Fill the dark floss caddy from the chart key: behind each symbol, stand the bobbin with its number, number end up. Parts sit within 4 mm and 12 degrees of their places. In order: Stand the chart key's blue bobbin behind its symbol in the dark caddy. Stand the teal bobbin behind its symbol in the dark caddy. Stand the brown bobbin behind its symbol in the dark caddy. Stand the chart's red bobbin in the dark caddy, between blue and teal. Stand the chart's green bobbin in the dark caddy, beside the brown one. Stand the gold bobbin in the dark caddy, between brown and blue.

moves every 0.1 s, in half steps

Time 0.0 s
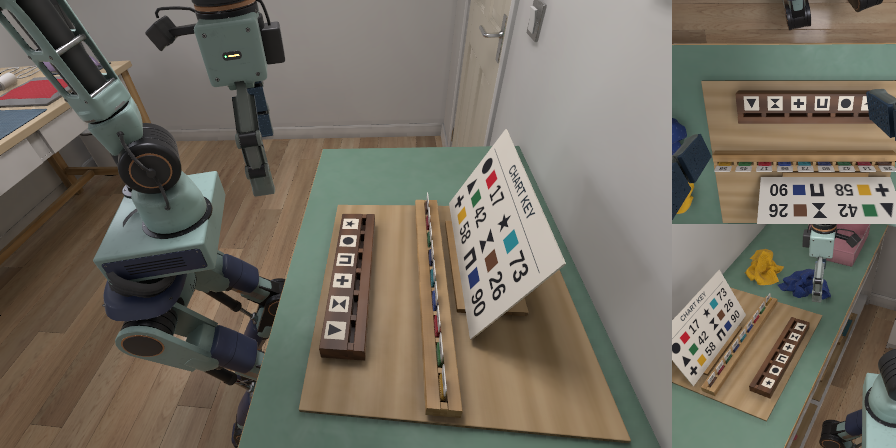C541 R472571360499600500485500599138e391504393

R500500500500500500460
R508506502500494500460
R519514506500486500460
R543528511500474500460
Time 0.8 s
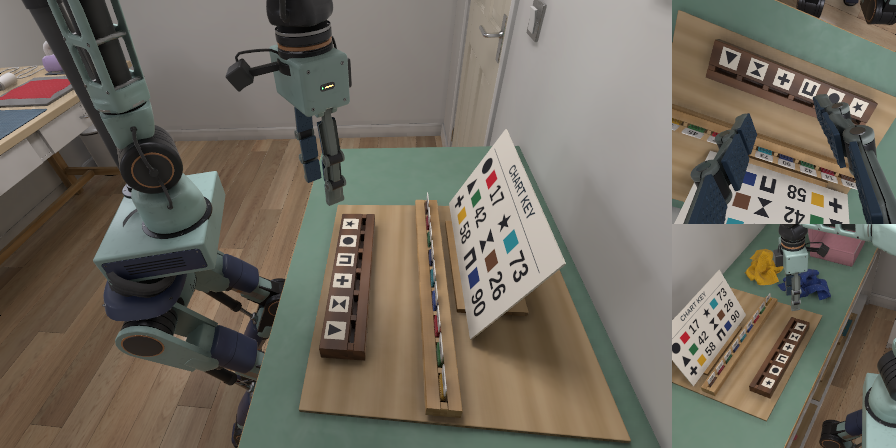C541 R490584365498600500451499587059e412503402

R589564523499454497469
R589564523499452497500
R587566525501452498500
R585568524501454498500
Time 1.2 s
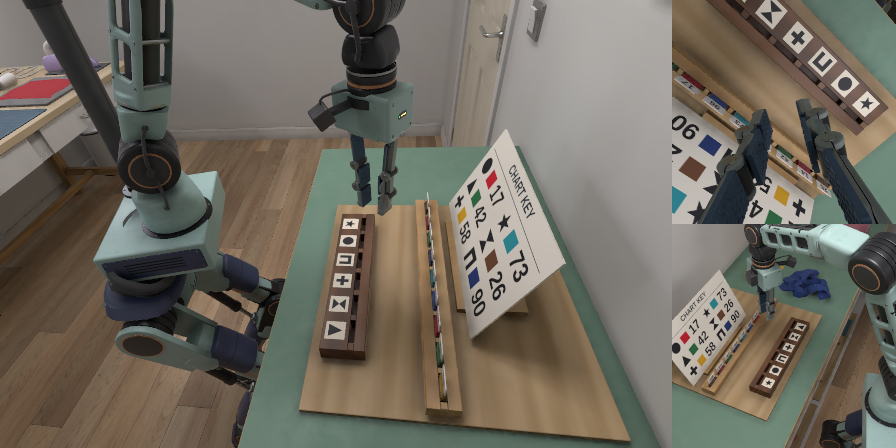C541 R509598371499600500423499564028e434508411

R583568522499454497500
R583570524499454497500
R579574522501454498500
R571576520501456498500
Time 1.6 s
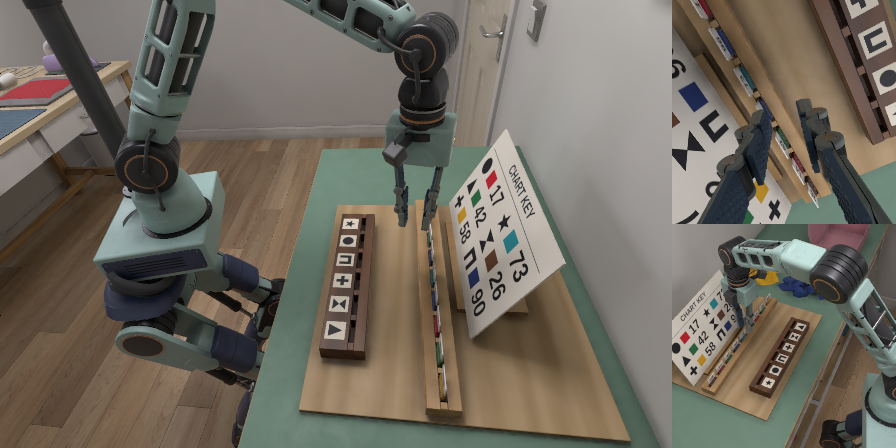C541 R528616377498600500404499530028e452517413

R560574516499462497500e558542503
R542562513499472497500e543534503
R523544507501484498500e523520499
R508522500501494496500
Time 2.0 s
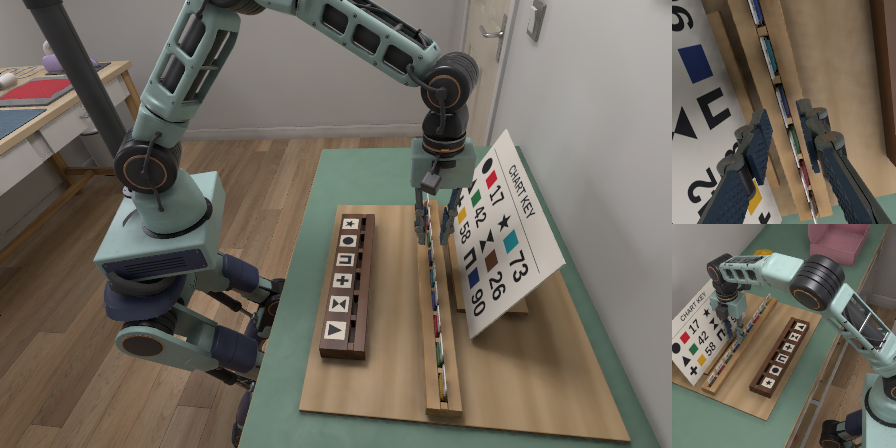C541 R536628379499600500401499512028e463525413

R502508501
hold
R500500500500500500500
hold
R500510500
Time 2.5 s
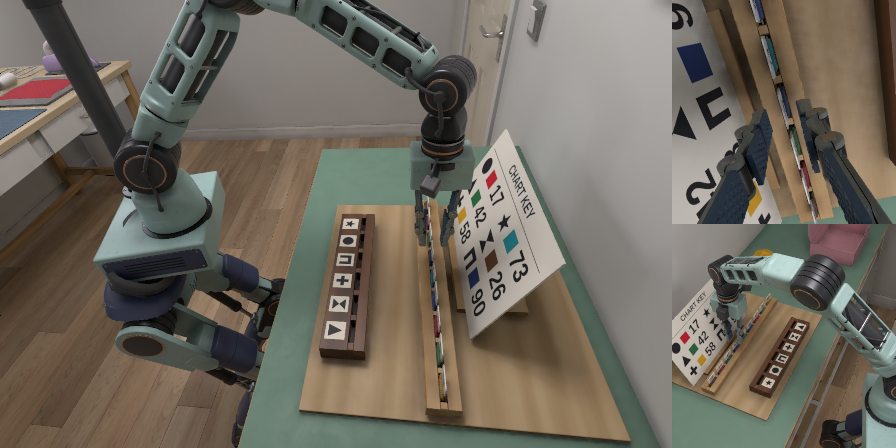C541 R536629379500600500401500512028e463525413

R502528501
R502536501
R500532500
R500520500
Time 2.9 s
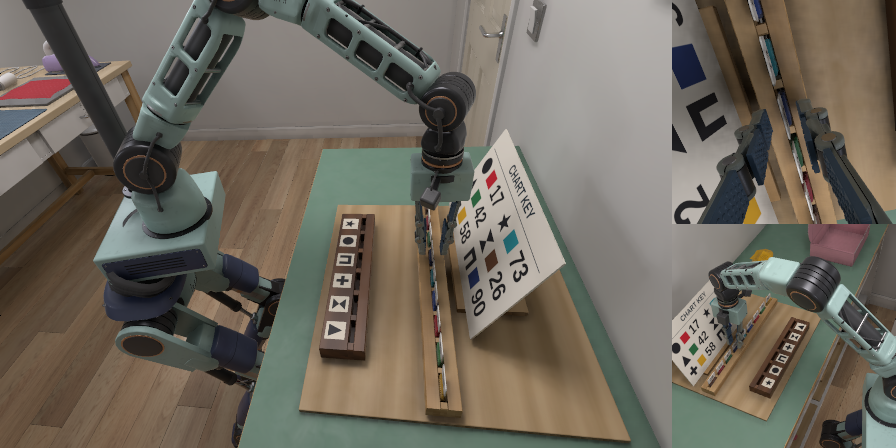C541 R536635379500600500401500512028e465527413

hold
hold
R500500500
R500500500
R500500500500500500472
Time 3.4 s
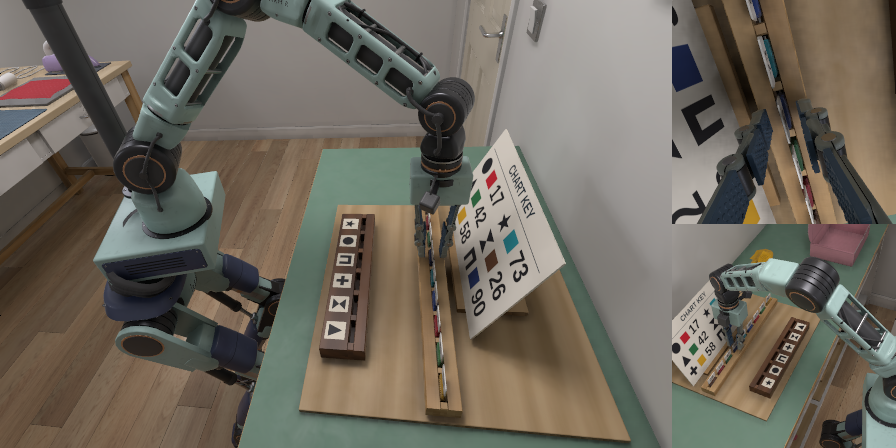C541 R536637379500600500401500512028e465527413

hold
hold
hold
hold
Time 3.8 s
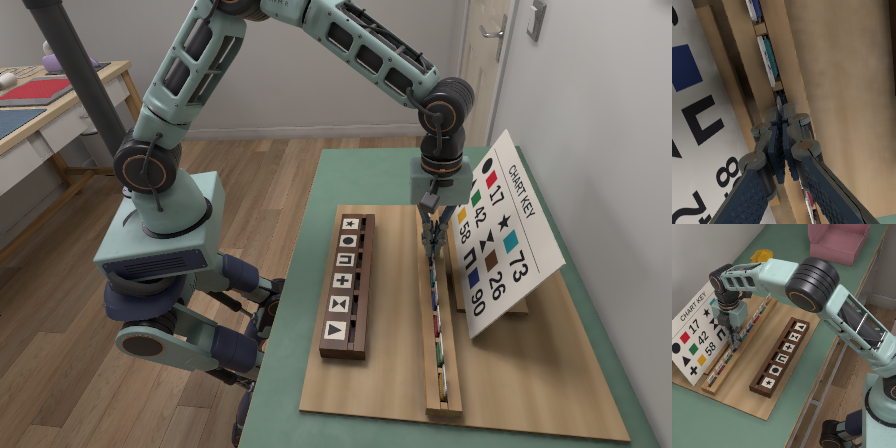C541 R536637379500600500401500512000e465527413

hold
R500496500
R500486500
R500468500
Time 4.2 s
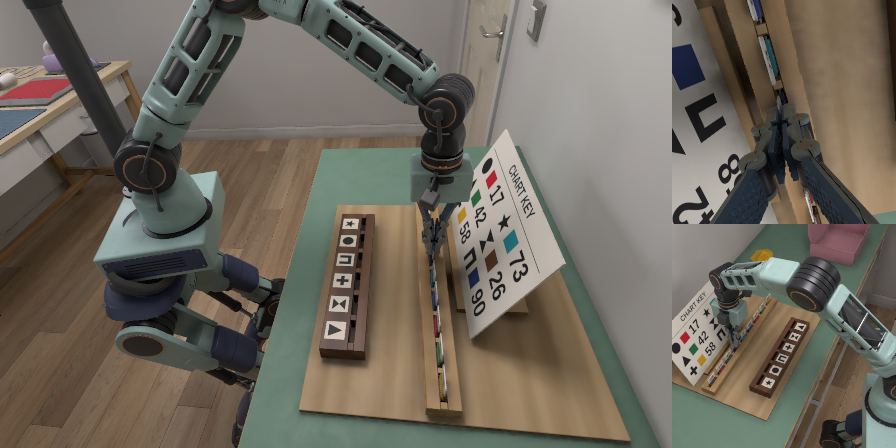C541 R536635379500600500401500512000e465527413

R499442502
R494424500
R481424500e465472504
R464436501e456466505
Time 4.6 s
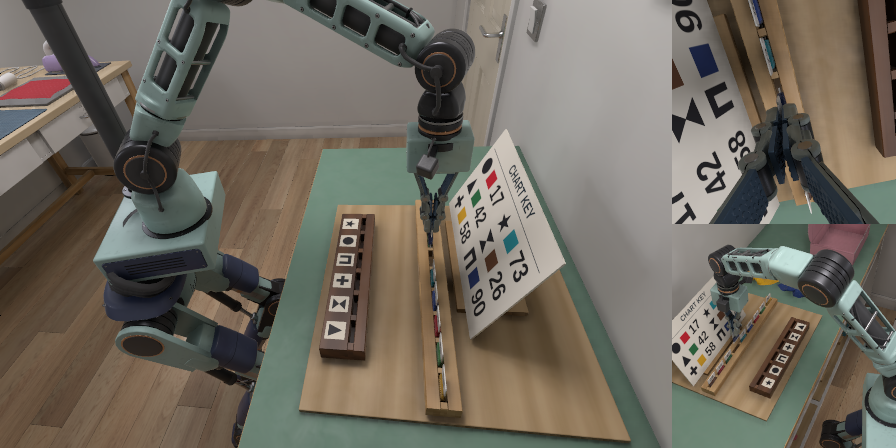C541 R534619379500600500401500512000e459521413

R439460500e442460503
R417480497
R404494499
R403502501
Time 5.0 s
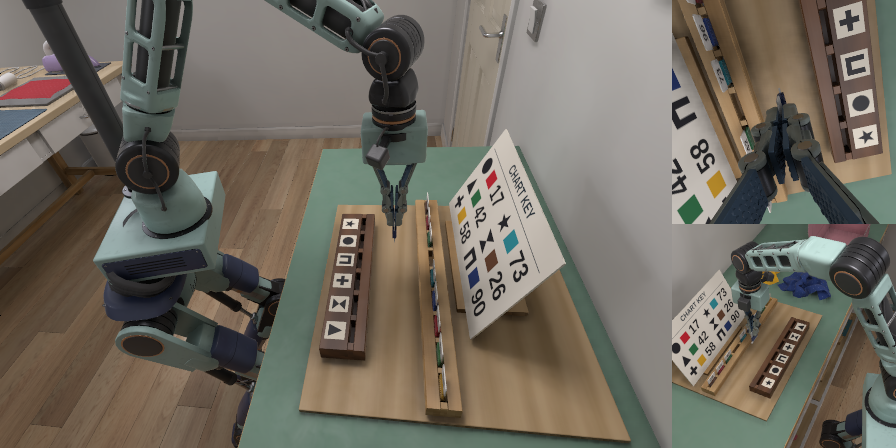C541 R515615379501600500401501512000e443512412

R412512500
R427526500
R452544500
R477552499
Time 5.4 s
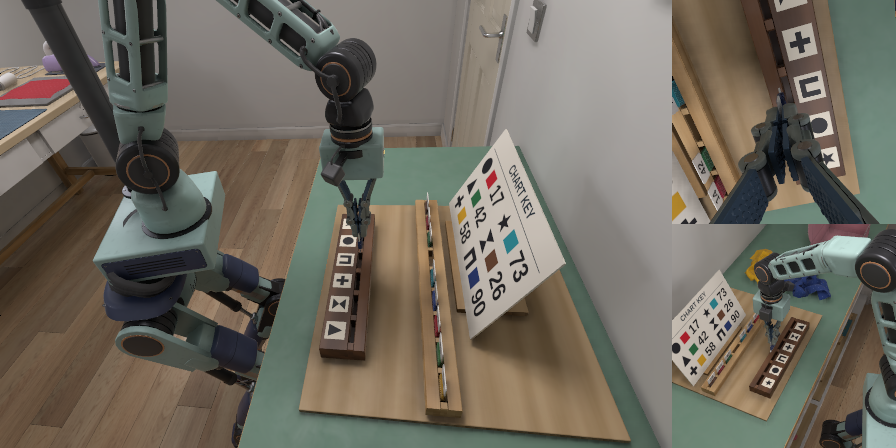C541 R502620379501600500401501512000e432507410

R492546500
R498530499
R500514500
hold
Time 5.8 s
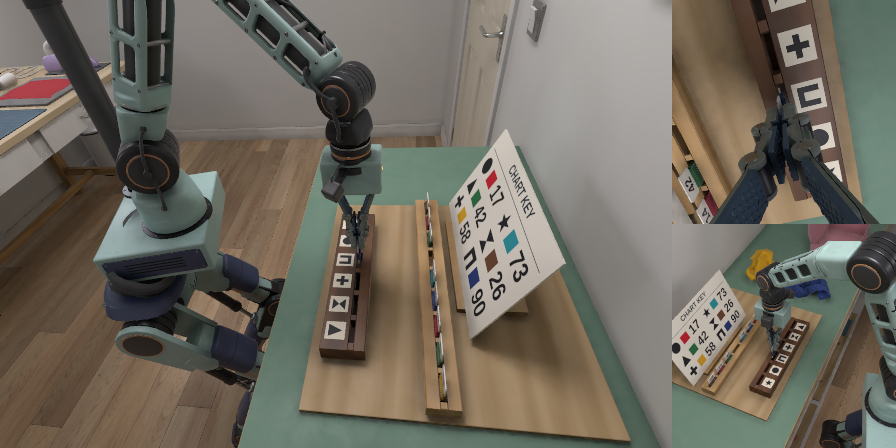C541 R501628379500600500401500512000e435508410

hold
R500500500
R500506500
R498516499
R498526499
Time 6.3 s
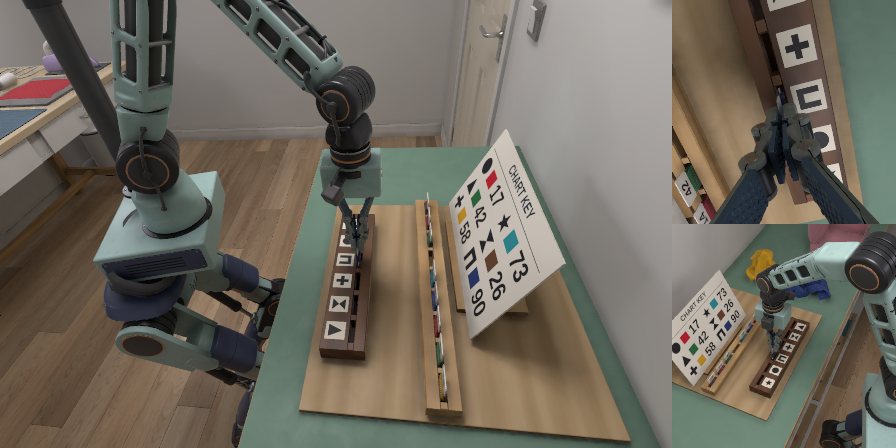C541 R500630379500600500401500512000e436508410

R500530500e522510509
R502526501
R500518500
R500508500
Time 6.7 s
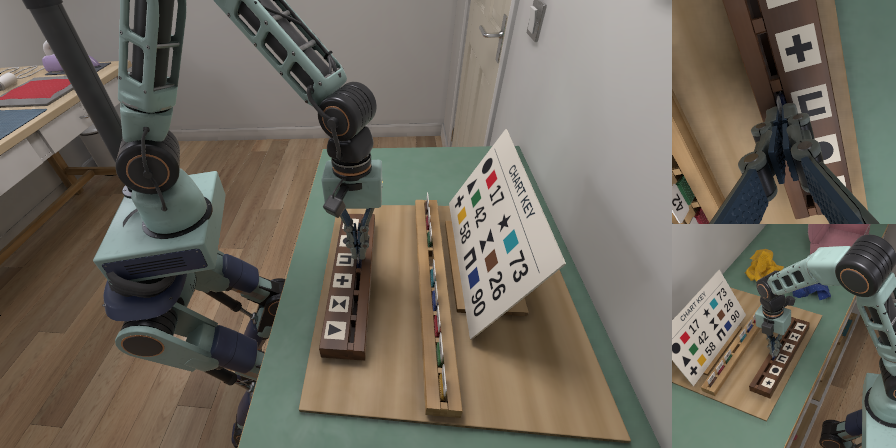C541 R501635379500600500401500512000e440510412

R500502500
hold
hold
R500498500500500500522
R500496500
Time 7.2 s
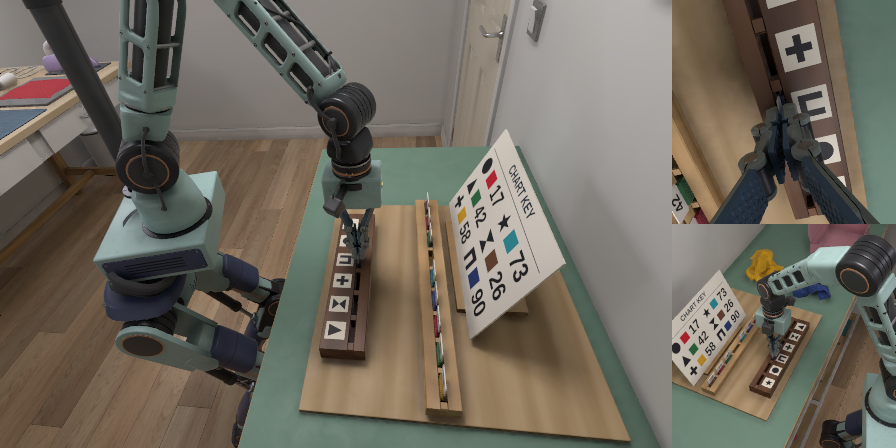C541 R501635379500600500401500512005e440510412

R500490500
R500484500
R504470499
R512460495
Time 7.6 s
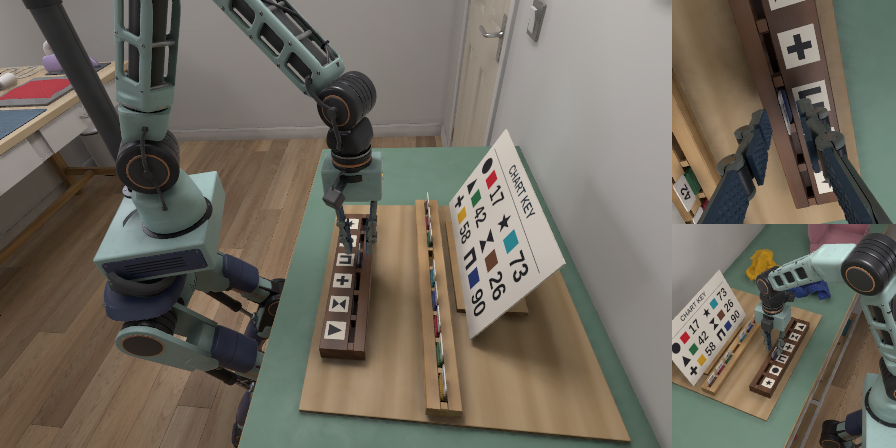C541 R501630378500600500401500512028e438509411

R531464489
R552474481
R573488473
R583498467
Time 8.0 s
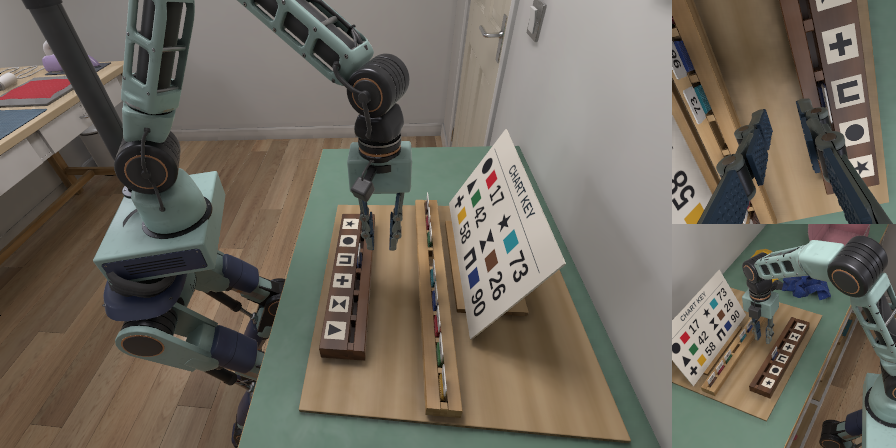C541 R512625375500600500401500512028e444512411

R590502465
R587502468e574548492
R573510473
R557518478
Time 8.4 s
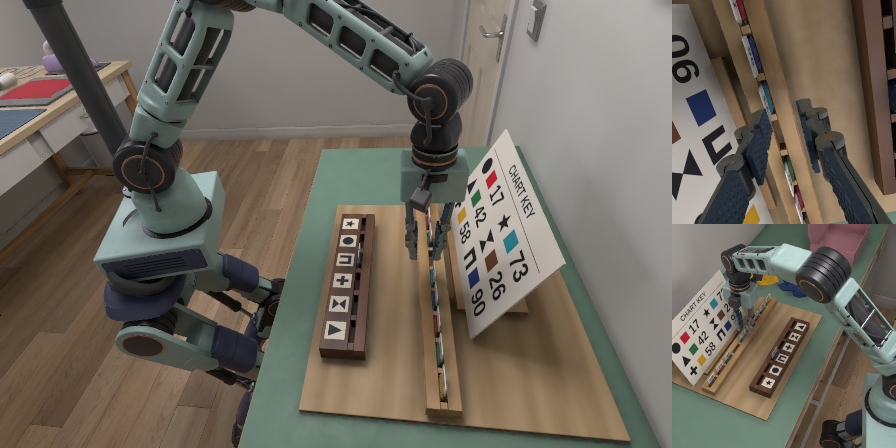C541 R532627367499600500401499512028e461523409

R534522485
R514520496
R504512499
R500504500
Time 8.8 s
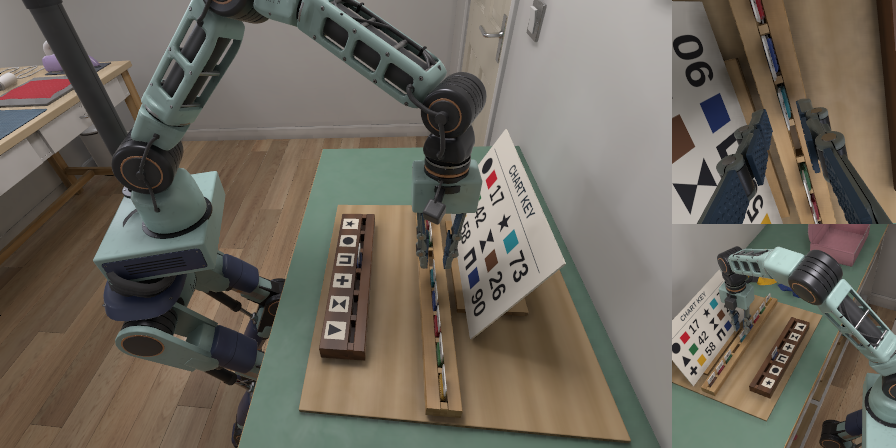C541 R535630366500600500401500512028e465527407

hold
hold
R500514500
R500528500
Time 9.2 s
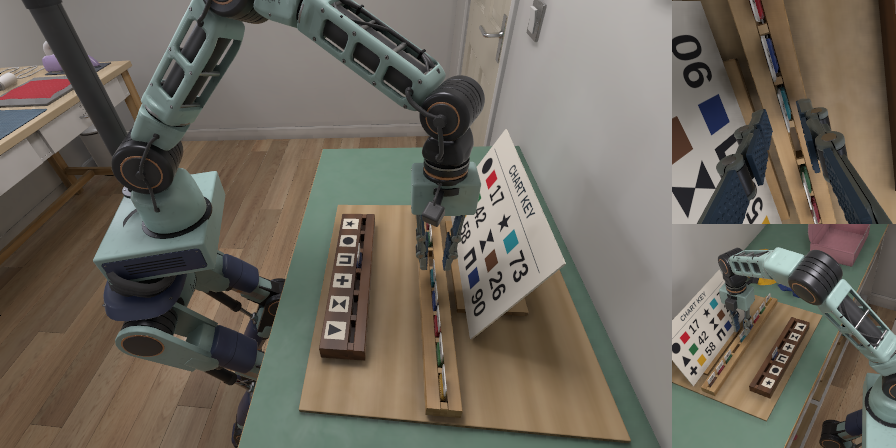C541 R535632366500600500401500512028e465527407

R500532500
R500524500
R500512500
hold
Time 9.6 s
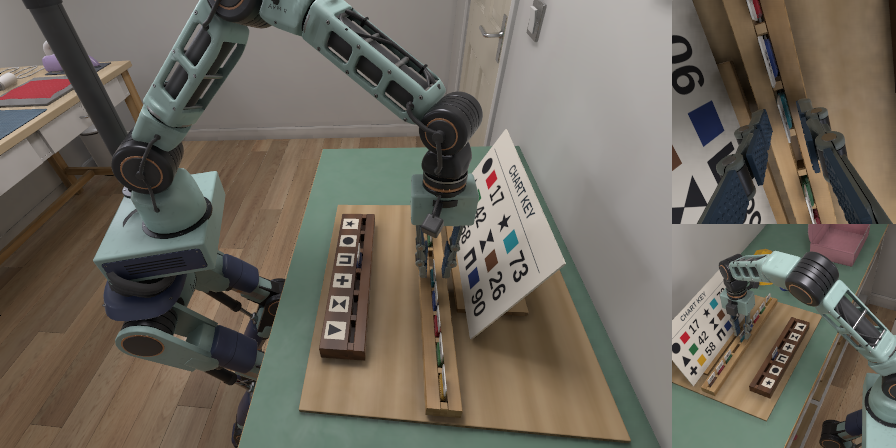C541 R535637366500600500401500512028e467528407

hold
R500500500500500500472
hold
hold
hold
